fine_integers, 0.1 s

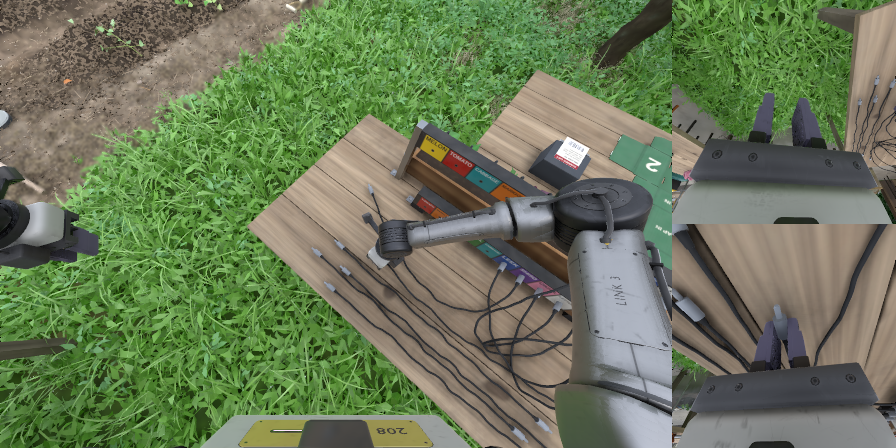R 384 -135 39, 1 0 -100, 65 -76 0, 12. L 330 451 334, 0 0 -100, 34 -94 0, 25. Base. Head 0 69. Camera 216 0 741, 36 0 -93, 0 -100 0
38439,-13507,3893,29458,10862,85,1224,32996,45075,33359,30919,5445,-20,2507,0,0,0,7,12005

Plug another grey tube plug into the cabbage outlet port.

39042,-16706,4393,30252,8384,83,22,32975,45044,33332,30921,5445,-26,2507,2,1,0,-7,11995
